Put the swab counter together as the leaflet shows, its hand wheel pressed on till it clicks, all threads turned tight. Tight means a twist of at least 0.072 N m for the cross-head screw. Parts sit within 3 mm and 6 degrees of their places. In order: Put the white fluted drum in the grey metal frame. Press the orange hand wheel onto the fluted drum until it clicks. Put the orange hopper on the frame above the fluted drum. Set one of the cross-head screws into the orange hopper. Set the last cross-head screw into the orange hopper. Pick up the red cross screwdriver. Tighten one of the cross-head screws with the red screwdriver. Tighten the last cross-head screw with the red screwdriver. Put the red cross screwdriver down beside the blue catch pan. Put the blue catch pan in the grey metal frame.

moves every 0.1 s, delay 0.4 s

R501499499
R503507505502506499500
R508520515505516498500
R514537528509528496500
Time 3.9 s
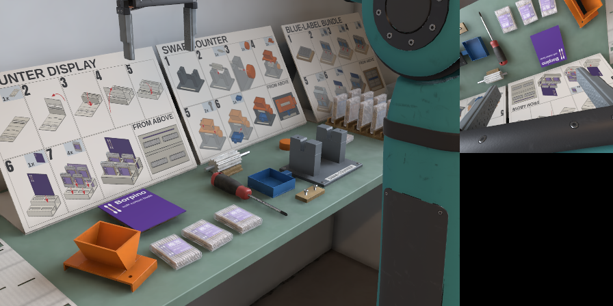C522 R471546473500600500422500437110

R520551539513539494460
R523561545515545494460
R525565548517548494465
R525566549518548495500
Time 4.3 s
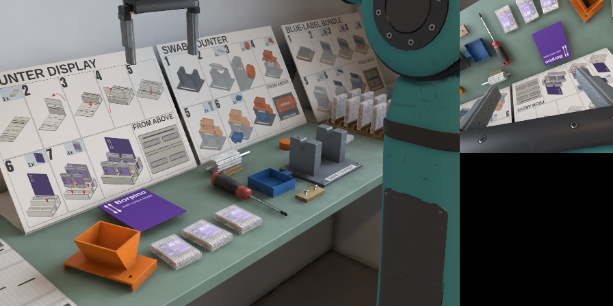C522 R473549476501600503417503445110

R526567550519546497500
R526567550520544499500
R525566550521542500500
R524565548521539501500
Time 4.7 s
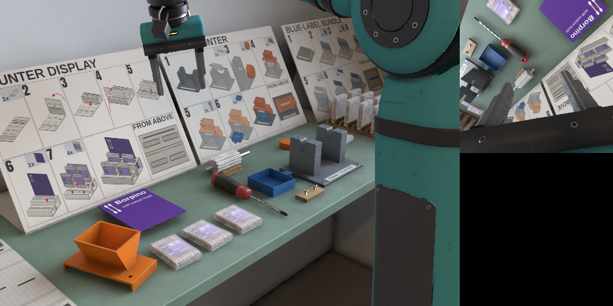C522 R480569491512598515401514492058

R524563546521536501500
R521556538517528501500
R517545527511517500500
R512530516
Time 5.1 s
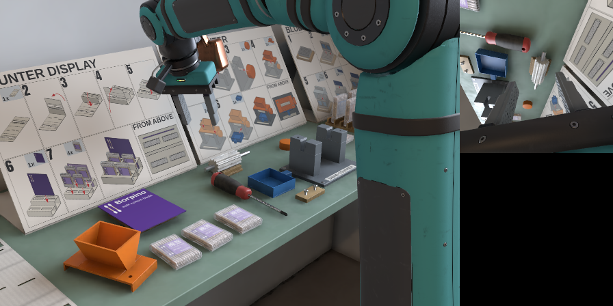C522 R487590507524593526411511543054

R507516507
hold
hold
hold
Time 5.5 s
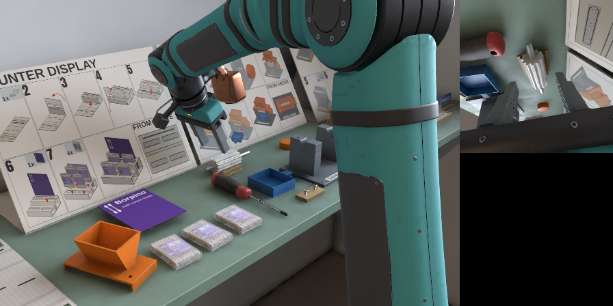C522 R494608519532589533427501568054

hold
hold
hold
R500498499
R500497498
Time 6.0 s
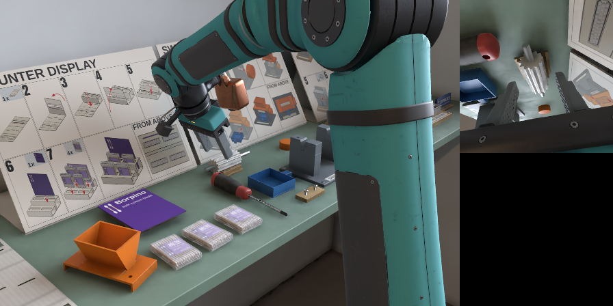C522 R495611520533588534428500569054

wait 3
R501501500
R505509504
R509518509500501500500
R511523511
R510524511
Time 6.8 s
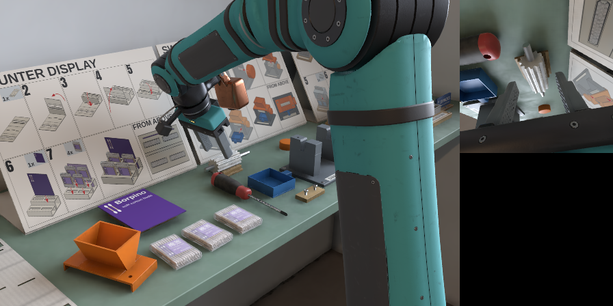C522 R495611520533588534428500569054

R507516506
R504508503
hold
hold
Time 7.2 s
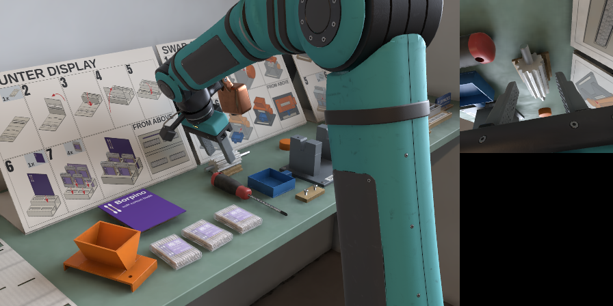C522 R497615523533588533428500570054

R500499499500500500460
R500499499500500500460
R500499499500500500460
R498498501501500501490
